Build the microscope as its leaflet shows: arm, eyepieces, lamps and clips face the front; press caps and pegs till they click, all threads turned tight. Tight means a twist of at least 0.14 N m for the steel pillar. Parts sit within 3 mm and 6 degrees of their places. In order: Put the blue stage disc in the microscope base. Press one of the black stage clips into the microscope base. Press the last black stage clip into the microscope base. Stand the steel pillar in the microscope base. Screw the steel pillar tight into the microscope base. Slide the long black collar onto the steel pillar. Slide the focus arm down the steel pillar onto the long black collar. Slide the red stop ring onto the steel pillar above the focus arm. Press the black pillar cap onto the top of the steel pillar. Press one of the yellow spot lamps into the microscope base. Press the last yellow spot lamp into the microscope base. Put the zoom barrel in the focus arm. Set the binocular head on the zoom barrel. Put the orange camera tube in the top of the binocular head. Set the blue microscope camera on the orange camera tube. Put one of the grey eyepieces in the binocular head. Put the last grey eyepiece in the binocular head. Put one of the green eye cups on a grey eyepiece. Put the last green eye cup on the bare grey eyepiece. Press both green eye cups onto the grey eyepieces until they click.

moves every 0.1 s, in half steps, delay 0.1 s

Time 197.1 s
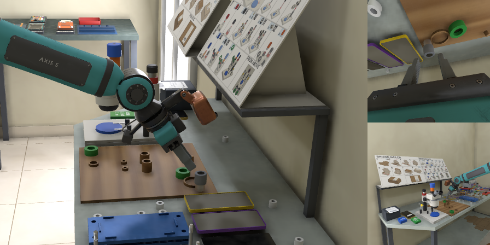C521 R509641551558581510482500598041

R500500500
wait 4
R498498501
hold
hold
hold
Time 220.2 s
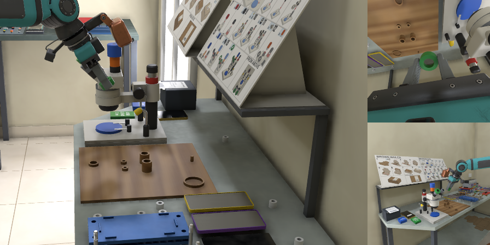C521 R451606602553583516471499596037

R409444602508494469500
R413464601509510477500
R416478599508522483500
R428490587507528488500
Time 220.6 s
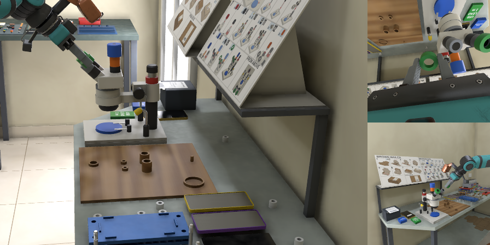C521 R436597617566572521468502595037

R446498571505526492500
R468506547502520496500
R493512526502512499500
R505512511
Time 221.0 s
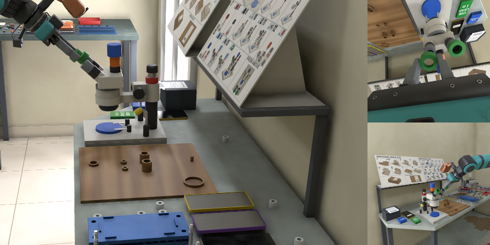C521 R428597629571569513481501598037

R509510503
R507506500
hold
hold
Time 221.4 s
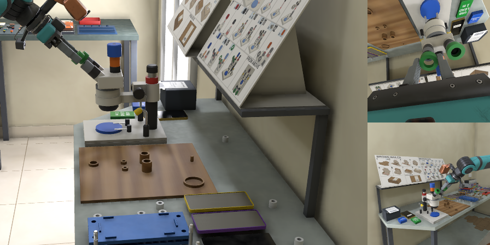C521 R429599630571569512483500599037

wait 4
R498498497
hold
R500498496
hold
hold
hold
R503502498
R507508500500498500500
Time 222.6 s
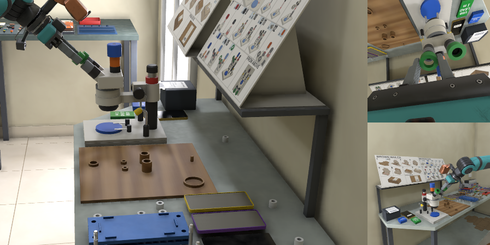C521 R430599629571569512483500599037

R512512500
R512512500
R512510500
R510508501
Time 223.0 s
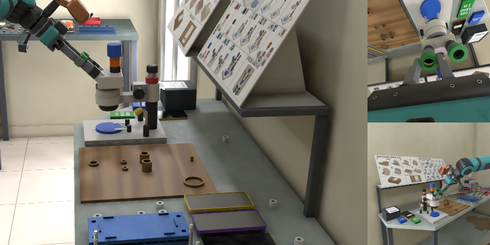C521 R431601630571569513482500598037

R507506500
hold
hold
hold
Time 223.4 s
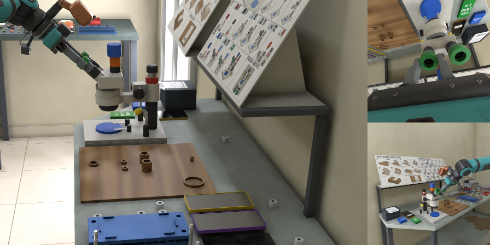C521 R433602630571569513482500598037

R499498498501500502512
hold
hold
hold
R491490497
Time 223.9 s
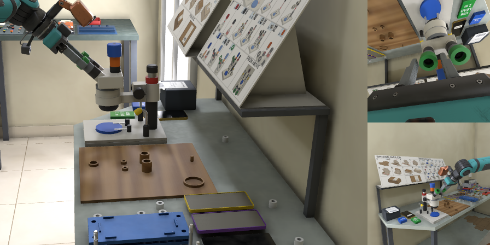C521 R433602630571570513482500598049

R480478494
R469470501500500500511
R468470513
R475480531499500498520
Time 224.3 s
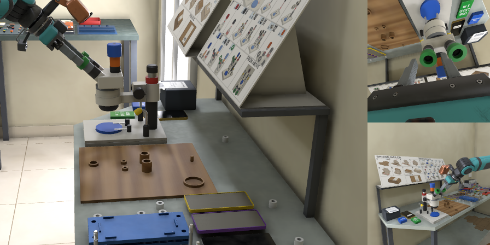C521 R430599630571570513482500598060

R484492541
R492498539
hold
hold
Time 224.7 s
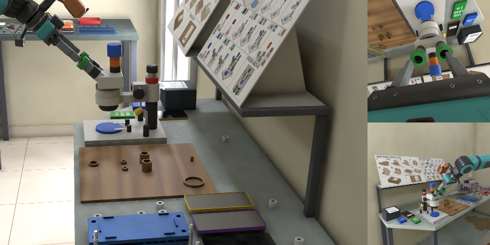C521 R427598636571569513482501598073

hold
R499498498
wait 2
R506504498502500499500
R512508500
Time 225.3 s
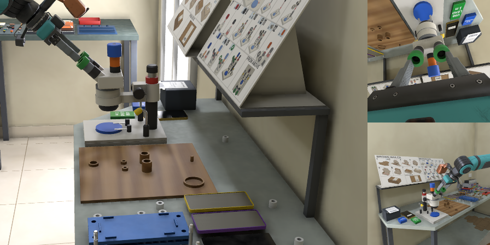C521 R427598637571569513482500598073

R515512497
R515512497
R515514497
R519520500500498500500
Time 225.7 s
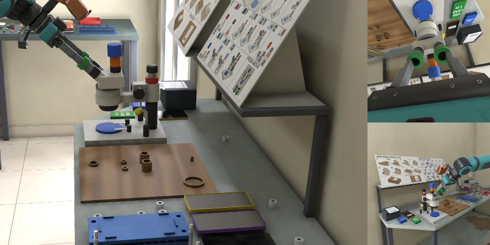C521 R429600637571569513482500598073

R525526503
R529532505
R529532505
R527530504
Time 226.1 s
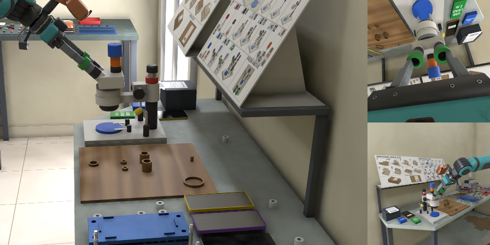C521 R430600637572568514481500598073

R516520502
R503510501
R494500499
R489494498
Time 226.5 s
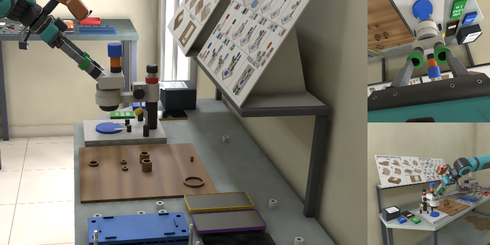C521 R430600637572568514481500598073

R485488495
R485486495
R487486494
hold
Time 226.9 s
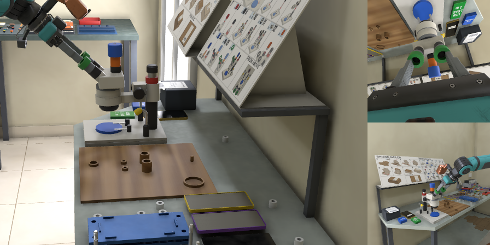C521 R428599637571569514481500598073

hold
hold
hold
R483476496
R470452493
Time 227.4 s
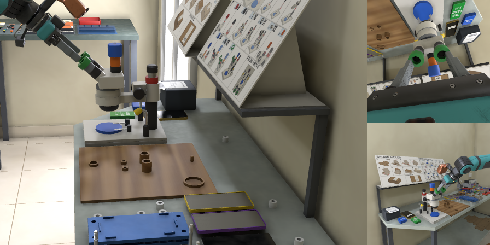C521 R428598636571569514481500598073

R460422490
R460406490
R467412493
R477428494
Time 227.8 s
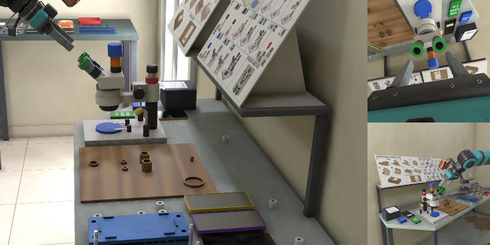C521 R422588635571569514481500598073

R485454495
hold
hold
hold
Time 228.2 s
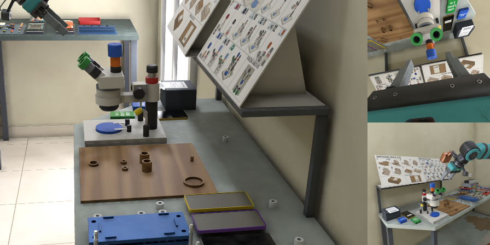C521 R419579635571569514481500598073

hold
hold
hold
hold
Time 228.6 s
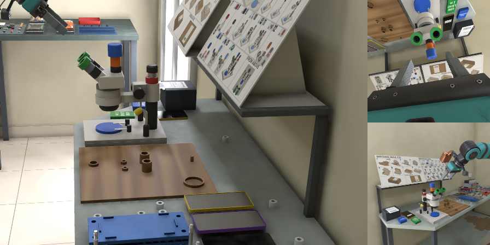C521 R419579635571569514481500598073

hold
hold
hold
hold
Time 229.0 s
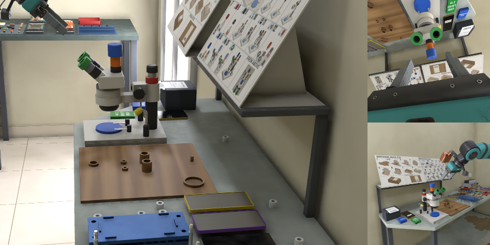C521 R419579635571569514481500598073

done
